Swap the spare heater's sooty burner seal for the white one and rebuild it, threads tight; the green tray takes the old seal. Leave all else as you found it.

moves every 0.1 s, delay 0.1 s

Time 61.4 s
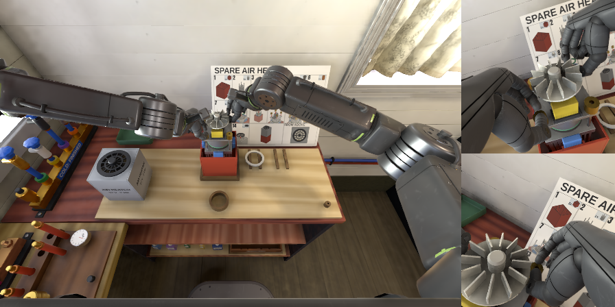C553 R498603363458591495491501600001t513529592i515549592m506537563r492534556l482533550e585573303 L483603346543590504511499401000t514470591i515451592m506463562r492466555l482467550e402533296 E500553

R502511502499458500500 L502510499500460500500e524516521
R502510504499441499500 L502509499500442500500e547509532
R500508505499434500500 L503508499500435500500e569490536
R499502504500446502500 L502502500500447500500i499500502e569473526
R499494503500466503500t497499502 L502494500500467500500t498501502e551465512
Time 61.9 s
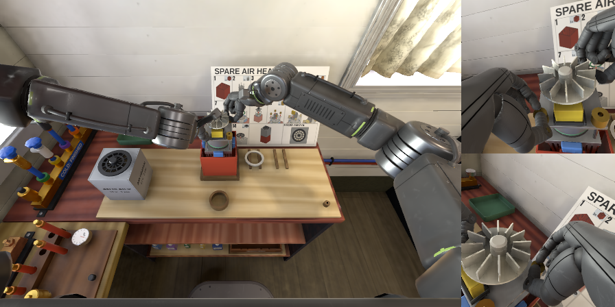C552 R499605364465591476447502585000t517530589i516549589m506537563r492534556l482533550e582572306 L482605348537590523554500416000t516470589i516451590m506463562r492466555l482467550e411536305 E500553

R500491501500500502500t496500502i500501504 L500492501501500500500e513469495
R500492499500533501500t495500501i499502503e523496492 L500492501500531500500i499500502e469493484
R500494495501556500500i500500501e527504487 L498494499500554500500t500500501e438513473
R498495492501568501500i500500499e515510490 L497495497501566500500i500500499e432522468
R497499495502561502500t501500500 L497501498502558500500t500499500e445525473
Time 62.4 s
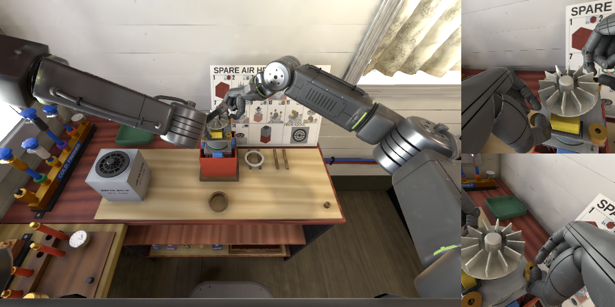C553 R499603363465591477449502586000t513530591i515549593m506537563r492534556l482533550e582570303 L482603346537590521552498415001t514471591i515451593m506463562r492466555l482467550e413528301 E500553

R498507499503541503500 L497509500503538499500
R500513502502508502500 L499514501501507499500
R502512502500474500500 L501511500501475499500e512516513
R502510502499449499500t501499501 L502509499500451500500e534510526
R501509504498437499500 L502508499500438500500t499501501e555502534
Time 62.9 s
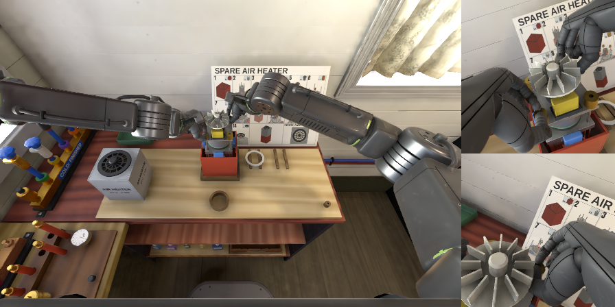C553 R498604364457590496489500599000t515531590i516549591m506537563r492534556l482533550e585574303 L482604347543590506514500401000t515469590i515451591m506463562r492466555l482467550e401536297 E500553

R500506505499436501500t498498502 L503506500500438500500e571483533
R499498503500453503500t497498502i499499503 L502499500500454500500i500500502e564470521
R500492502500478503500t496498502 L501492501500479501500t498501503e539466506
R501492500500515502500t495498502 L500492501500513501500i499500503
R501493498500544500500i499502502e526500489 L499493500500541500500e454503479
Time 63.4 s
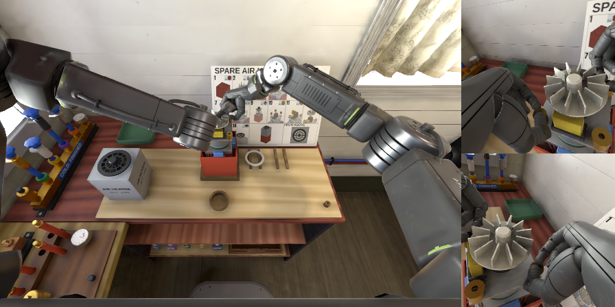C553 R498604363471590468427501568000t516530590i515547591m506537563r492534556l482533550e577571307 L482604347530590532573499431000t514470590i516452591m506463562r492466555l482467550e422529306 E500553

R500495494501562500500e524507488 L498495498501560500500t501500500i500500499e433517471
R497496493502568501500i500501499 L497497497501566499500i500500499e434523468
R497502496503553503500t501501499i500500499 L497503499502551499500t501499499
R499510500503530503500t502501499 L498511500502528499500
R501513502501494502500 L500513500501494499500
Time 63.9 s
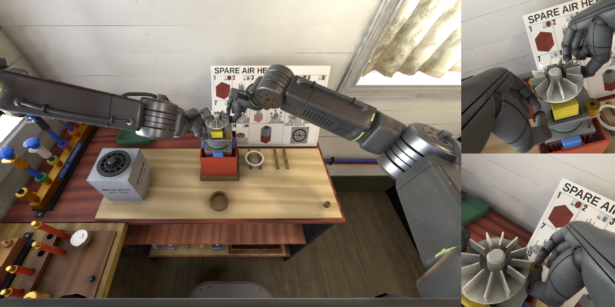C553 R498603363458591494489501599001t513529591i515549592m506537563r492534556l482533550e585573303 L483603346543590505514499401001t515470591i515451592m506463562r492466555l482467550e403532296 E500553

R502511502499463500500 L502510499500465500500
R502510503498443499500 L502509499500444500500e541512530
R501509504499434500500 L503509499500435500500t499500501e564497536
R500503504500442502500t498499502 L503504499500443500500e571476529
R499495503500461503500t497499502 L502496500500463500500t498500502e557467515
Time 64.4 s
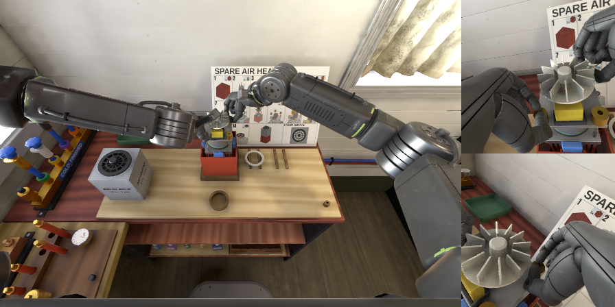C552 R499605364464591478450502587000t517531589i516549589m506537563r492534556l482533550e583572306 L482605348538590522551500414000t516470589i516451590m506463562r492466555l482467550e410537304 E500553

R500491501500493502500t496499502i499500504 L501492501500493501500e522468499
R501492500500527501500 L500492501500525500500t498501502i500500502e478488486
R500494496500552500500t497499501i500501502e529498489 L499493499500550500500e443510476
R499495493501565500500t499500500e520503490 L497495497501563500500t501500500e433519469
R497495493502563502500t501500499i500500499 L496496498502561499500i500500499e441521470
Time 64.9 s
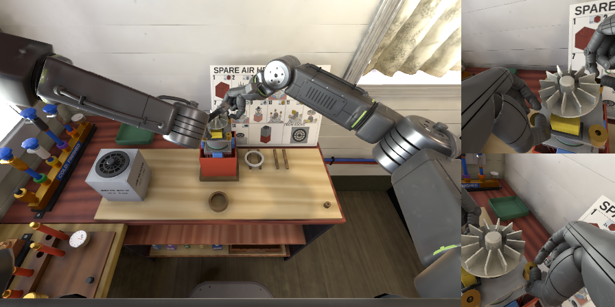C553 R499603363465591475446502584000t513530591i515549593m506537563r492534556l482533550e582570303 L482603346537590523555499417001t514470591i515451592m506463562r492466555l482467550e414528301 E500553

R498495498503545503500i500500498 L497497500502543499500e462515479
R499497501502525503500 L499498501502523499500
hold
hold
Rt501501500
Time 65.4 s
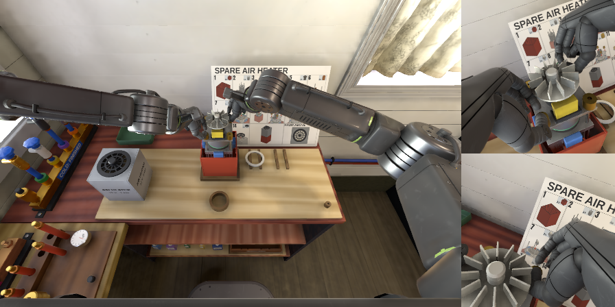C553 R498602363456590500500500600001t514529590i515549592m506537563r492534556l482533550e584572303 L483602346544590501503500400001t515470591i515451591m506463562r492466555l482467550e400534294 E500553

hold
hold
R500505499 L500505499
R500512498500500499500 L500513498i500500501
R500515498500484499500 L500515497499486500500e507514509
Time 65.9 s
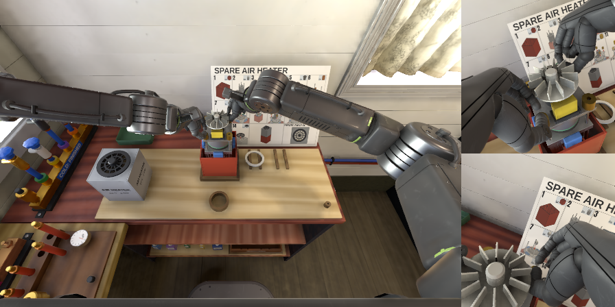C553 R498602363456590500501500600000t514530590i515549592m506537563r492534556l482533550e584572303 L482602346544590501503500400001t515470591i515451591m506463562r492466555l482467550e400534294 E500553

R500511499499463499500 L501511497499465500500e521515519
R501509501499444499500t500499501 L501509497499446500500t499500500e538512529
R501508503499435500500 L502508498499436500500t498501501e558500535
R500504503500439502500i499499503 L503505498500440500500e572479532
R499496502500457503500t497497503 L502497499501459501500e559465518
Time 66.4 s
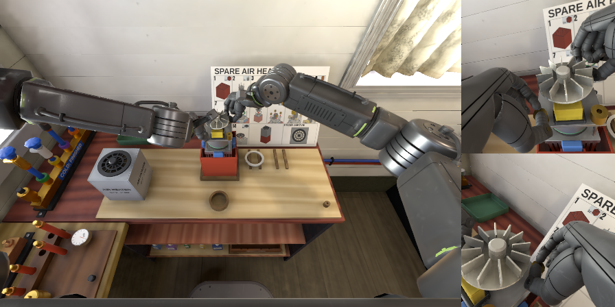C552 R498605364464591479454502589000t517532589i516549589m506537563r492534556l482533550e583571305 L482605347539590520548499412000t516470589i516451590m506463562r492466555l482467550e408537303 E500553

R500491500501485502500t496497503i499500504 L501492499501486501500t497501502e532466503
R501492499501520501500 L500492500500519500500i499500502e487482488
R501494496501547500500t497498501e525506488 L499493500500544500500e451503478
R499496493501564500500t500500499i500500499e518518487 L498495498500562500500t501500500e434515470
R498497494502567502500t501501499e503524491 L497498498501565500500i500500499e438524469
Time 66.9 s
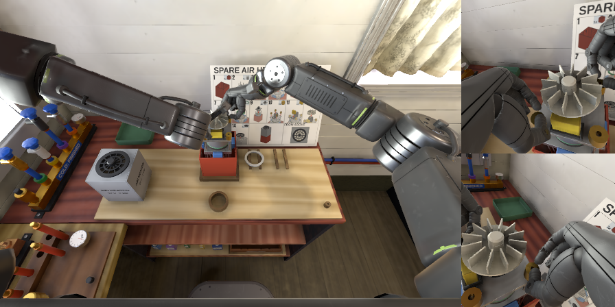C553 R498603363466591474442502582001t513529592i515549593m506537563r492534556l482533550e582569304 L482603346536590525559499419001t513471591i515451593m506463562r492466555l482467550e415527302 E500553

R498503498502551503500 L497505500502549499500
R500510501502524503500 L498512501502523499500
R501512502500487501500 L500512500501487499500
R502510501499456499500 L502509498500458500500e526516522
R502509503499438499500 L502508498500440500500t499499501e546508532
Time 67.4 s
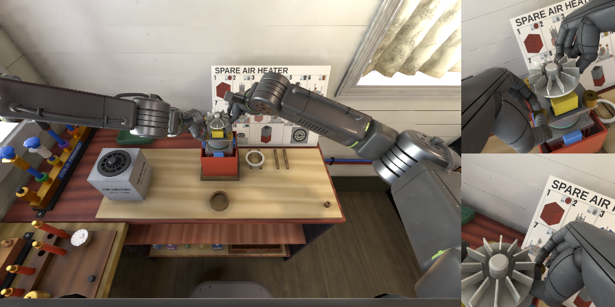C553 R498604363457590497493500600000t515530590i515549591m506537563r492534556l482533550e584576303 L483604346544590504509500400001t515471590i515451591m506463562r492466555l482467550e401535296 E500553

R501507504499433500500 L503508499500434500500e569489536
R500501504500447502500 L502501500501448500500e566472525
R500493502500469503500t497499502 L501493500501470501500t498500502i500500503e549466511
R500491501500504502500i499501503 L500491501501504501500e506473494
R501492499500536501500t496500502i499502503e524498491 L499492501500534500500e464496482
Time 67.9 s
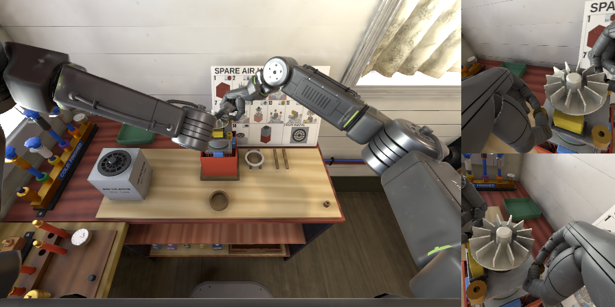C553 R498604363471590468427501569000t516530590i516547590m506537563r492534556l482533550e577572307 L482604347531590531572499431000t515470590i515451591m506463562r492466555l482467550e421530306 E500553

R500494495501559500500t499500500i500501500e526507487 L498494499500557500500e436514472
R498496492502570501500i500500499e512513490 L497496497501568500500i500500499e434518467
R497501495503559502500t501500499 L497502498502557499500t501500499e450521474
R498509500503537503500 L497511500
R500513502501501502500 L499514501501501499500
